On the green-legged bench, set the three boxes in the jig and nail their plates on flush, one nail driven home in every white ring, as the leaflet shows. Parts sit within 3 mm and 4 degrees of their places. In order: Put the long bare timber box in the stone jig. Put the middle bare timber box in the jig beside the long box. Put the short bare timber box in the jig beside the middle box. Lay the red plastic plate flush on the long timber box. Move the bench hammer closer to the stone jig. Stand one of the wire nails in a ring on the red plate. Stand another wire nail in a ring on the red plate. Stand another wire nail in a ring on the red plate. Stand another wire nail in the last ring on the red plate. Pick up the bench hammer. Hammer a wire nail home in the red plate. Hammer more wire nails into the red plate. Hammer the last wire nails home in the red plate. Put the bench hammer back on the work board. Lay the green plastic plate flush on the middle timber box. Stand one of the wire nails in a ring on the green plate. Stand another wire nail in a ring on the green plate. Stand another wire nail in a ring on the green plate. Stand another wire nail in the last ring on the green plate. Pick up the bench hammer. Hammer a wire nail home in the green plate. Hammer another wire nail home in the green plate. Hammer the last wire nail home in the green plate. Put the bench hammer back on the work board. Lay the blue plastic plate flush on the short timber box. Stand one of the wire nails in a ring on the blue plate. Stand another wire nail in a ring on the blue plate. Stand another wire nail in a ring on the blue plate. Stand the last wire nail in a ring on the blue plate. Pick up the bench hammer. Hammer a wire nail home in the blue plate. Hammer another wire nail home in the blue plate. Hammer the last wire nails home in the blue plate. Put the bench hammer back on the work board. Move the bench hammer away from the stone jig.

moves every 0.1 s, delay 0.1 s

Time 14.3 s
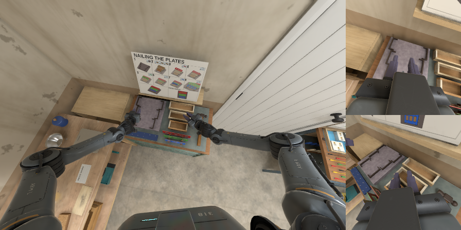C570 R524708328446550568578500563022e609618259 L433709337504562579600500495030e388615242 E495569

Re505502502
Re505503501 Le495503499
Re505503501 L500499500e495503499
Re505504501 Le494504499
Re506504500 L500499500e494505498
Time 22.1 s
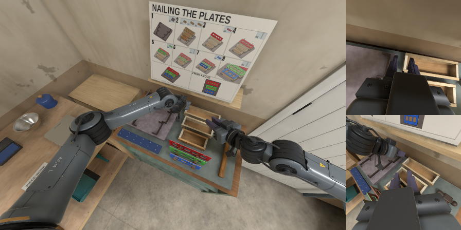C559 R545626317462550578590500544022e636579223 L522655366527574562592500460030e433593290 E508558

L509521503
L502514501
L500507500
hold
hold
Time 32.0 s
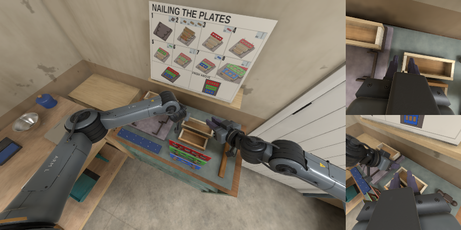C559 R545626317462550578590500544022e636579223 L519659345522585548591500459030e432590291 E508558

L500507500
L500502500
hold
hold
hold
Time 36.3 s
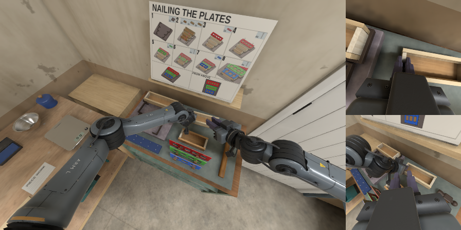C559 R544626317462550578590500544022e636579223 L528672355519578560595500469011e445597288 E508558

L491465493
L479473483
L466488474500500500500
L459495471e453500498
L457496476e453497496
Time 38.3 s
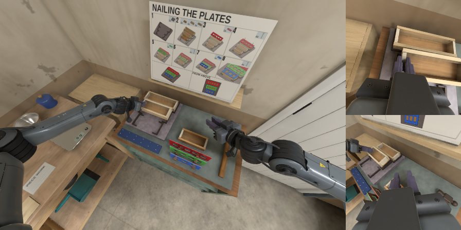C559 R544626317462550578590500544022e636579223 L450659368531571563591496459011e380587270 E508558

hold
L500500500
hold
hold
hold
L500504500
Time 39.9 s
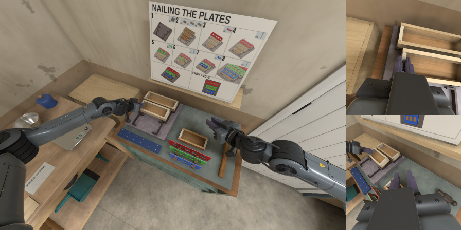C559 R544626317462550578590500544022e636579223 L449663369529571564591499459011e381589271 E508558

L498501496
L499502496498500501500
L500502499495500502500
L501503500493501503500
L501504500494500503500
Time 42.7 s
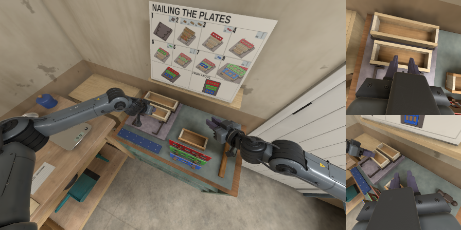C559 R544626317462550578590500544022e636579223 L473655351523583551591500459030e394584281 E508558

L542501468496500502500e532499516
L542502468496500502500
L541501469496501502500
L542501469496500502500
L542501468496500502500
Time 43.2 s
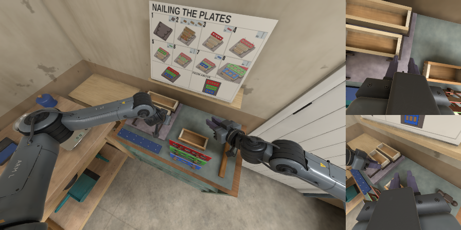C559 R544626317462550578590500544022e636579223 L496655333520587544591500459030e413584289 E508558

L540503469496500502500e542499509
L532510475496500502500
L522517483
L511518491
L504513497499500500500
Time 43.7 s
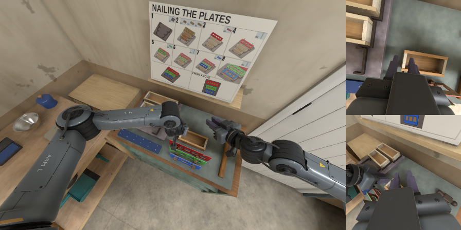C559 R545626317462550578590500544022e636579223 L513660321517590539591500459030e428586291 E508558

L500507500
hold
hold
hold
hold
L500506501
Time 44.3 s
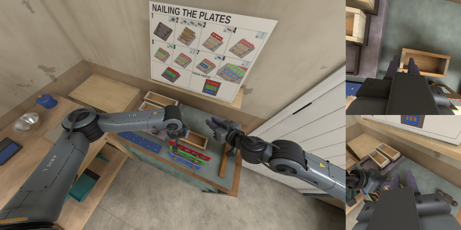C559 R544626317462550578590500544022e636579223 L514663320517591539591500459030e429589291 E508558

L500512501
L500517500
L500519500
L500516500
L500511500
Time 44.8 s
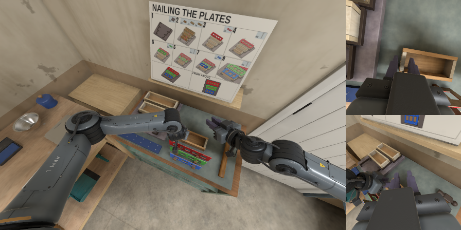C559 R544626317462550578590500544022e636579223 L514671320517591538591500459030e430593290 E508558

hold
L500502500
hold
L500500500500500500470
hold
hold
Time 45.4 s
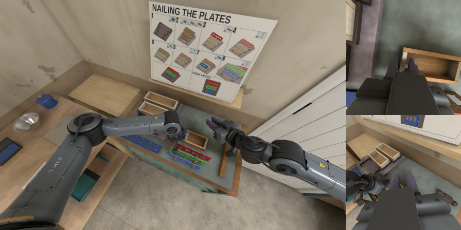C559 R544626317462550578590500544022e636579223 L514673320517591539591500459030e430594290 E508558

hold
hold
hold
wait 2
L500492500
L499481500
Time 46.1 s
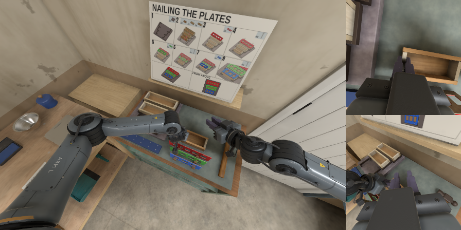C559 R544626317462550578590500544022e636579223 L514673320517591539591500459010e430593290 E508558

L492470500e492482504
L483464500e483479503
L467473501500500500500e467483499
L453486504
L448495511501500499500
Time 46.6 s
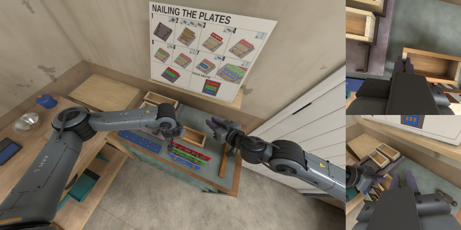C559 R545626317462550578590500544022e636579223 L503659320517590539591500459010e415585289 E508558

L450498518502500497500
L451500522502500497500
L451500523502500498500
L451500523502500497500e457495475
L451500523503500497500e460494474
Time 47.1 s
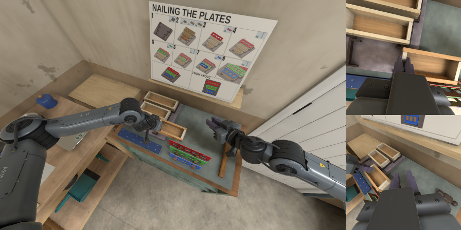C559 R544626317462550578590500544022e636579223 L478658329520589542591498459010e393585280 E508558

L451499523503500497500e465494474
L452500522502500497500
L457501520
L464504516501500499500
L475504512
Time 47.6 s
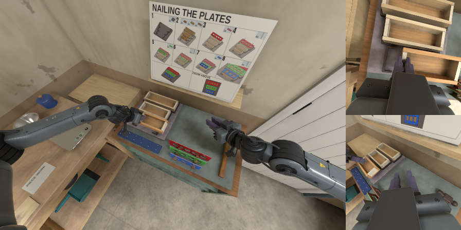C559 R544626317462550578590500544022e636579223 L449658342524586545591496459010e374583266 E508558

L485504507
L494501503
L498500500
hold
L500500500
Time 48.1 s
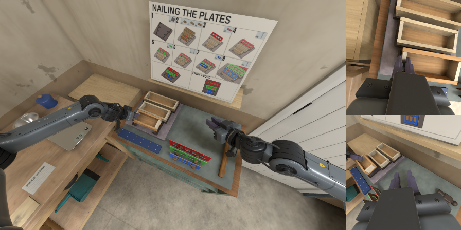C559 R544626317462550578590500544022e636579223 L443660345525586546591496459010e373583264 E508558

hold
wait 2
L500504500
L500508500
L500509500
L500506501
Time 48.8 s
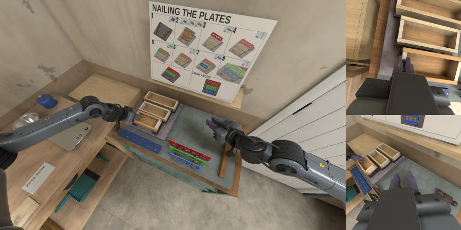C559 R544626317462550578590500544022e636579223 L443661345524586545591496459010e373584264 E508558

L498503502
L496501502
L497500501500500501500
L498500500501500502500
L498500500501500503500
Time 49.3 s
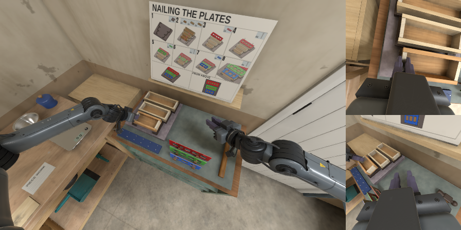C559 R544626317462550578590500544022e636579223 L443663345524586546591497459010e373584264 E508558

L498501500501500503500
L497501498
L497500496
L498501497498500501500
L499502499495500503500
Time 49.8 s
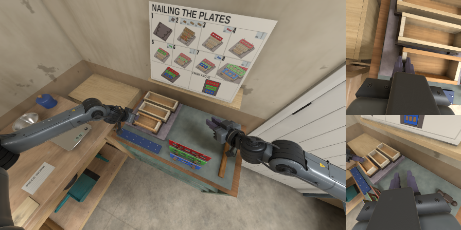C559 R545626317462550578590500544022e636579223 L443664344522586547591500459010e373585264 E508558

L500503500493501503500
L500504501494500503500
L501504501497500502500
L501504502
hold
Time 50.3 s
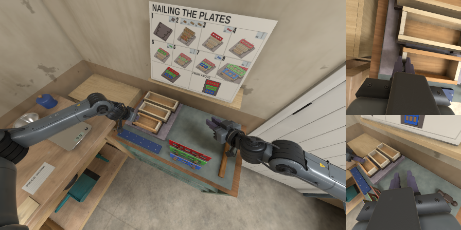C559 R544626317462550578590500544022e636579223 L443666345517591539591500459010e378584269 E508558

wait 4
L501499501
L501499502
hold
hold
R500504495499497499500 L501499502500500500520
R500509489499493499500 L501498502
R500514482498489498500 L501491502
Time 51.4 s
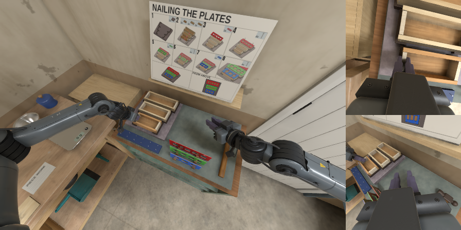C559 R544627315460551576588500547022e637579221 L443666345517591538591500459010e379585270 E508558

R499518477497486497500 L502481501501501499516
R499520475497484497500 L505468498504502498500e491486494
R498520474497484498500 L510461492506504496500
R499520473497484498500 L517463486508507493500
R500521473497484497500 L522468482511509491500
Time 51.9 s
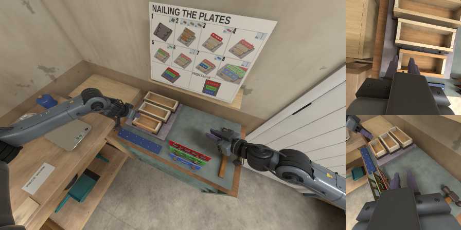C559 R544636304445556562574499567022e639580214 L446653344521588542590499456030e375580267 E508558

R499521473497484497500 L525470480513509490500
R499520473497484497500 L525470480513509490500
R500519474497485497500 L525470480513510490500
R500517477497487498500 L525469481513510490500
R500513483498490498500 L525469480513510490500
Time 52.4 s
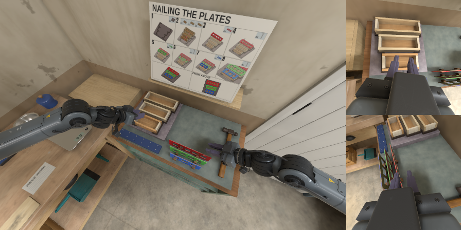C559 R544648289433562540551499586022e640580209 L459636333544571555580496441026e365579255 E508558

R500508490499493499500 L525469479513510490500
R500504495 L524470480512509491500
L522473482511508491500
L516480487508506493500
L509487492505504496500
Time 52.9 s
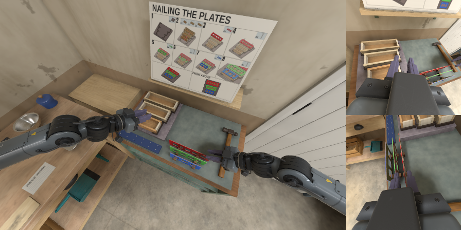C559 R544652283430564531541500591022e640581209 L472619322564548560568499427026e360579246 E508558

L504494496503502498500
L501499499501501499500
hold
hold
hold
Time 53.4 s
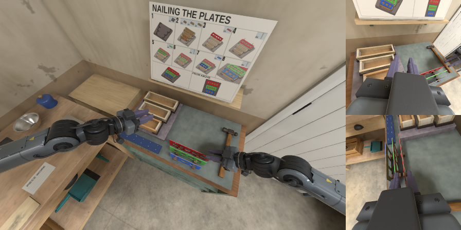C559 R544652283430564531541500591022e640581209 L475616320569542559565500424026e359579244 E508558

hold
hold
hold
L500501500
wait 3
R501506501500499499500
R501514501
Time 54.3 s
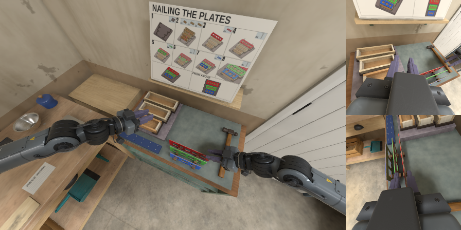C559 R544653284430564531541500591022e640581210 L475616320569542559565500424026e359579244 E508558

R501519501e498503507
R500520500
R501516501
R500512500
R500506500
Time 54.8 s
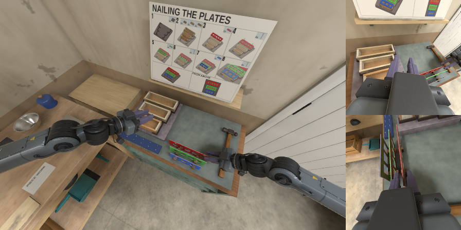C559 R544661284430564531540500592022e639583212 L475616320569542559565500424026e359579244 E508558

hold
hold
R500500499499500500478
hold
hold
hold
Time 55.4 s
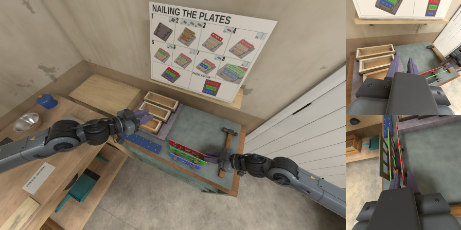C559 R544662284430565530540501592022e639584213 L475616320569542559565500424026e359579244 E508558

hold
hold
hold
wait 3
R500492500
R500482500
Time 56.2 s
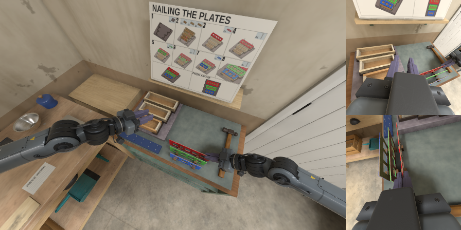C559 R544662284430565530540501592006e639583212 L475616320569542559565500424026e359579244 E508558

R500468501
R499457501
R497454503498501501500
R493458506495502504500
R488469510491504507500
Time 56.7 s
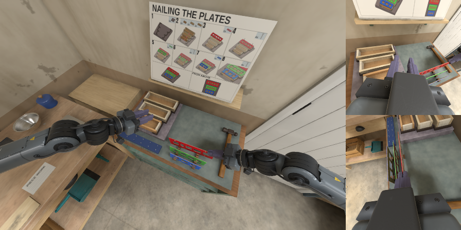C559 R543644284430565530541502591002e641578209 L475616320569542559565500424026e359579244 E508558

R483481512488505510500
R481489514487505511500e494500523
R481491515487506510500
R482491515487506510500
R482491514487506511500
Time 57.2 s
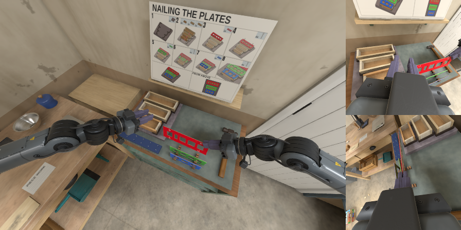C559 R535633291422559523547529583002e638577219 L475616320569542559565500424026e359579244 E508558

R482491514486506510500
R481491515486506510500
R481491515487506511500
R482491514487506511500
R483490515487506510500 L500500499
